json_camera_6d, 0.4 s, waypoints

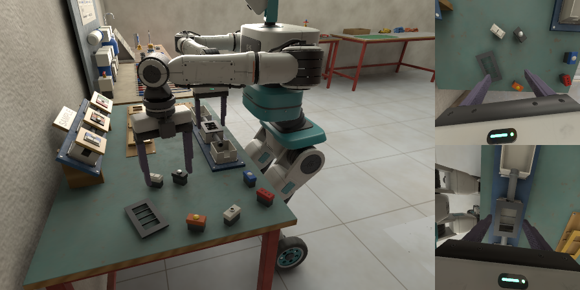R -26 -85 1050, 0 87 48, -96 14 -25, 88. L -123 72 658, 1 87 49, 89 -24 39, 96. Base. Camera 508, -1 -87 -49
{"right": {"position": [-0.026, -0.085, 1.050], "rotation": [0.283, 0.464, -0.839, -0.959, 0.139, -0.246], "gripper": 0.088}, "left": {"position": [-0.123, 0.072, 0.658], "rotation": [-0.459, -0.433, 0.776, 0.888, -0.238, 0.393], "gripper": 0.096}, "base": [0.000, 0.000, 0.000]}

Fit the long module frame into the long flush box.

{"right": {"position": [-0.030, -0.102, 1.051], "rotation": [0.283, 0.464, -0.839, -0.959, 0.140, -0.246], "gripper": 0.088}, "left": {"position": [-0.180, 0.124, 0.658], "rotation": [-0.579, -0.391, 0.716, 0.816, -0.286, 0.503], "gripper": 0.096}, "base": [0.000, 0.000, 0.000]}
